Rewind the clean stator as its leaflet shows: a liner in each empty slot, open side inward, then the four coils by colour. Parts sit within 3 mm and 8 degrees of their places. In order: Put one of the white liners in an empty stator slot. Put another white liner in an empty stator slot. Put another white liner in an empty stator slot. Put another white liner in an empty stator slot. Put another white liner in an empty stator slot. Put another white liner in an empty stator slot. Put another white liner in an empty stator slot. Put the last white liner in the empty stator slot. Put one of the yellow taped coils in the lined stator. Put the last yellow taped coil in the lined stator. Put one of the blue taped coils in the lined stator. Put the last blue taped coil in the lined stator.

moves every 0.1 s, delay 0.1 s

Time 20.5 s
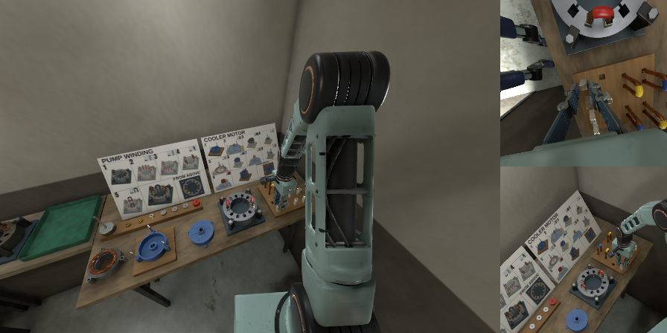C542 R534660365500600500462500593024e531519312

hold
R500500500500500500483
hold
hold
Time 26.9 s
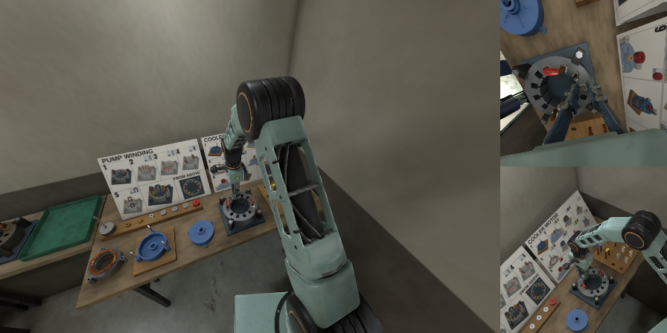C542 R483658379500600501462499593024e508528317

R500488500
R504480501
R511472501
R524474501
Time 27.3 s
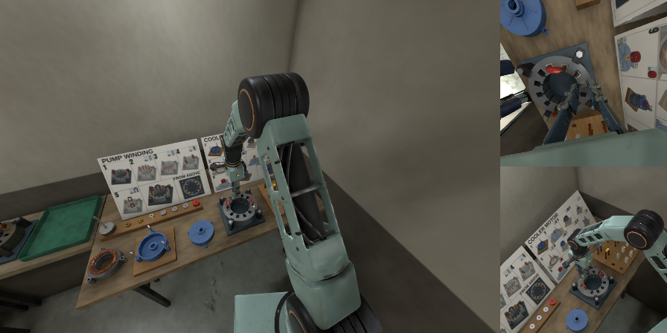C542 R484653379500600501462499593024e510526315

R539485501
R553495503e522492497
R562499504e524494499
R568501503499500500500e528496501
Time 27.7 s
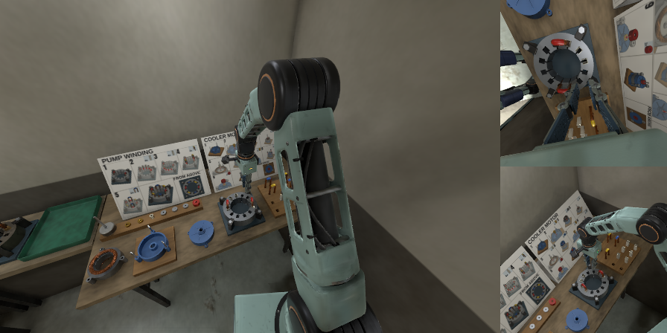C542 R500645379500600501462499593024e518521312

R569502503e529499503
R562507503e525503505
R554515502
R541518501
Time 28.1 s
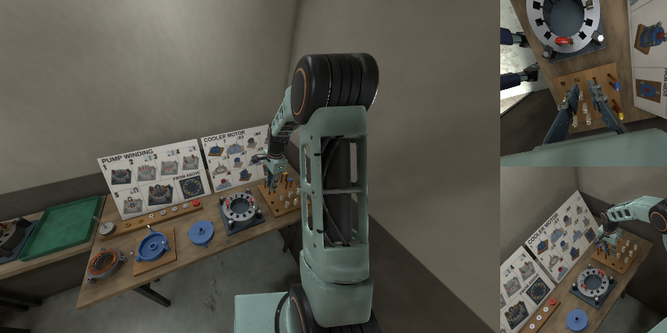C542 R528647381499600500462499593024e530520313

R525515501
R512510501
hold
hold
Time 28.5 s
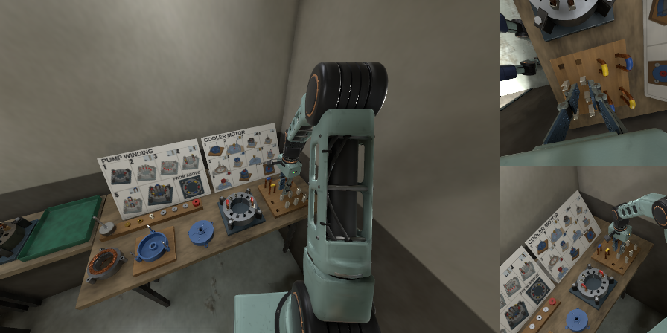C542 R541653381500600500462500593024e536523316

R500500500
hold
hold
hold
hold
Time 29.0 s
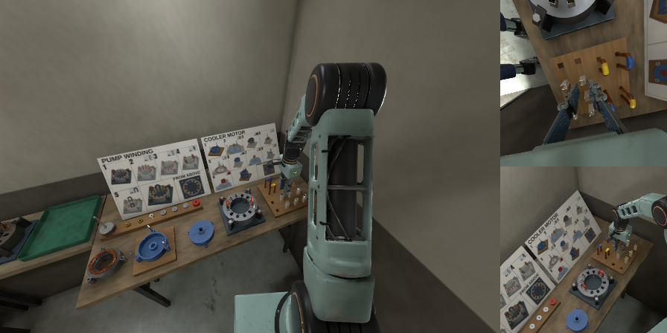C542 R541653381500600500462500593024e536523317

R500503500500501500500
R500507499
R500512499
R500514499
R500512500
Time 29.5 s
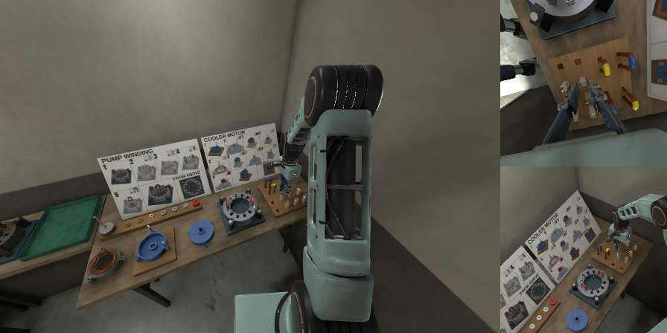C542 R541656381500600500463500593024e536525318

R500509500
R500504500
hold
R500500500
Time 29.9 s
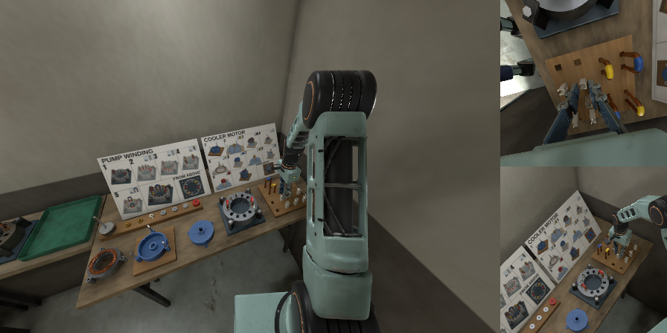C542 R541660381500600500463500593024e536526320

R500500500499500500483
hold
hold
hold
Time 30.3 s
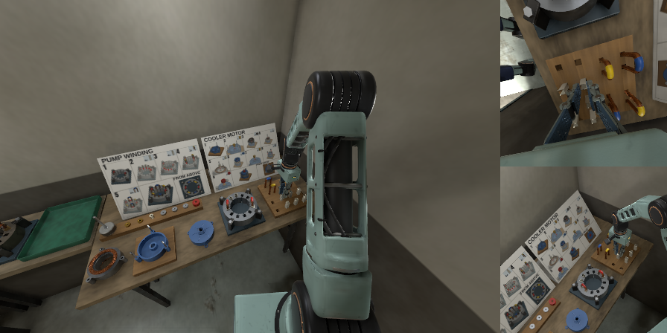C542 R541660381500600499463501593014e536527320

hold
hold
hold
hold
R500492500
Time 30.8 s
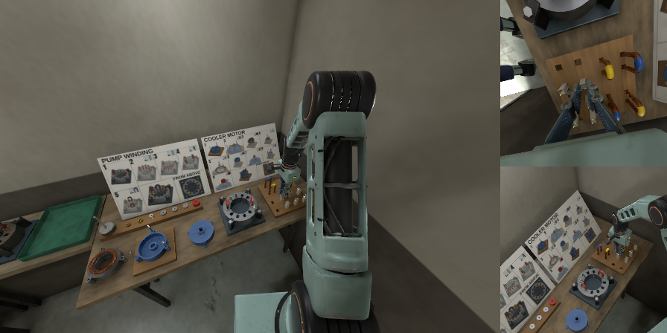C542 R541660381500600499463501593013e536527320

R499483500500501500500
R496468500500503500500
R490459499500507500500
R477460497500516500500
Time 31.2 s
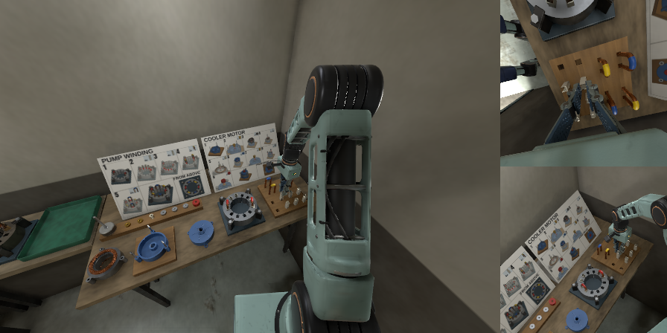C542 R541653381500600500465500594013e535523316

R462470495499526500500
R447484494498537500500
R439495494498544500500
R439501494499544500500e462502496
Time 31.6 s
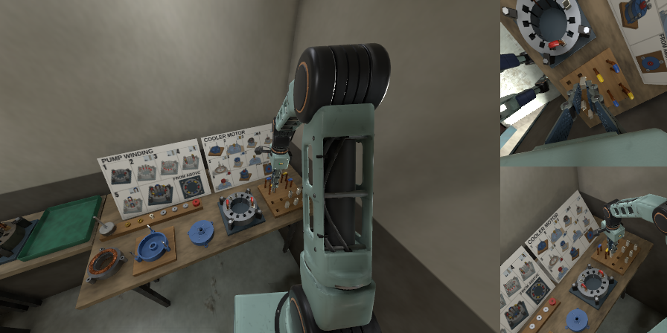C542 R525639379500600500502500600013e526517308

R444504494500539500500
R459509495500528500500
R474512497500519501500
R488510499500510501500
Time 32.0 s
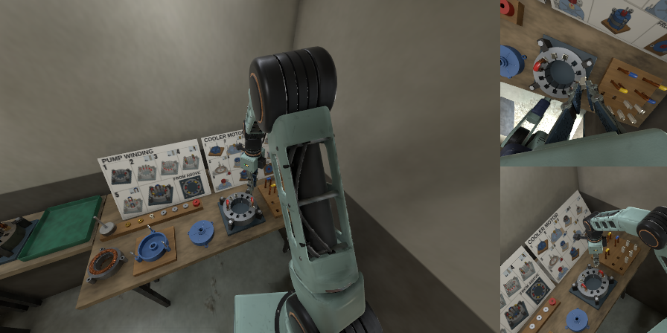C542 R502641377500600499555501584013e512519307

R496506499
R500503500
hold
hold
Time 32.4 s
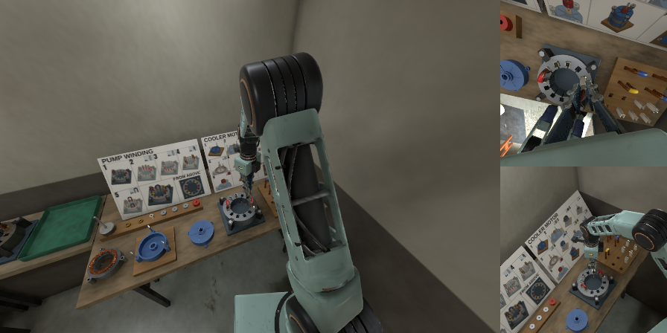C542 R498644376499600499562501578013e510520308

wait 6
R500501500
R499502500
R499503500
R499504500
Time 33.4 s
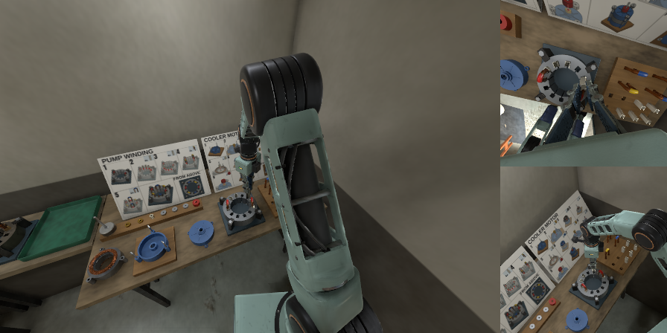C542 R498645376499600499562501579013e510521308

R500505500
R500506500
R500506500
R500506500
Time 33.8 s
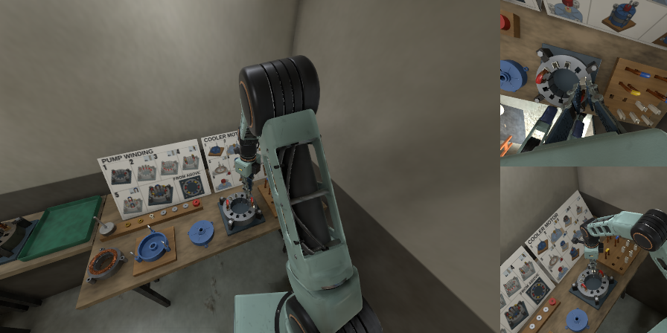C542 R498647376499600499562501579013e509521309

R500505500
R500505500
R500505500
R500505500
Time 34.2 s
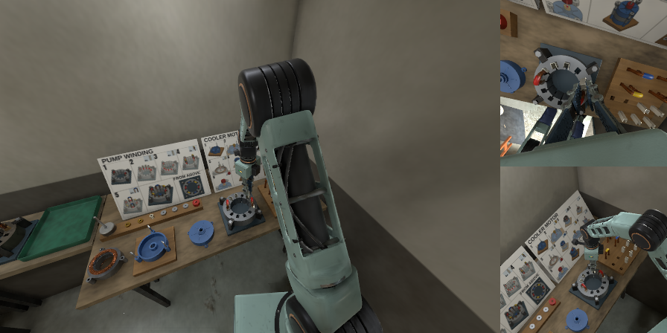C542 R498649376499600499562501579013e509522311

R500505500
R500506500
R500506500
R500506500
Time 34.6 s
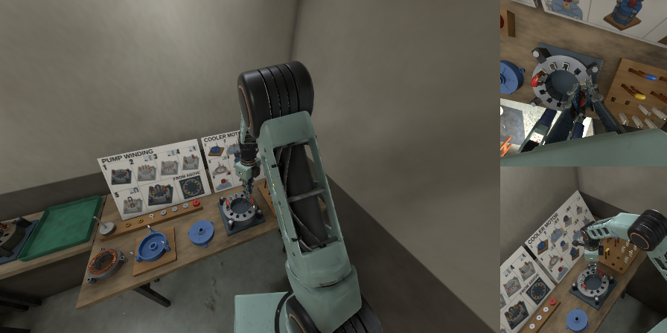C542 R498652376499600499562501579013e509523312

R500505500
R500505500
R500505500
R500505500
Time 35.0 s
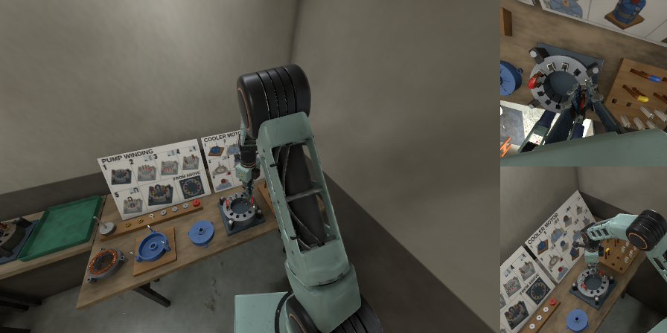C542 R498654376499600499562501579013e509524313

R500505500
R500506500
R500505500
R500503500
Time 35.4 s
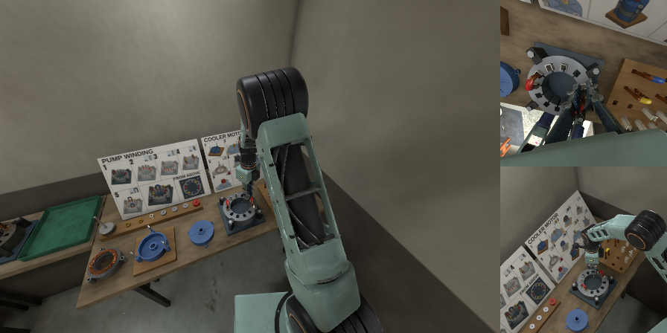C542 R498657376499600499562501579013e508526314

hold
hold
R500501500500500500514
R500501500500500500510
